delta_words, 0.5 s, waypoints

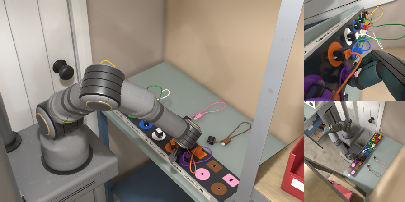R 122 927 913, 44 85 30, -48 -6 87, 4, tips 11 27 104, 13 50 105, 6 37 55. Base. Camera 1838, 1 65 76, 100 -1 0

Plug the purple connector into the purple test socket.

R down 2 near 1 tipaway 8 tipright 12 close 4t502508498i501493498m500500499 B500500500
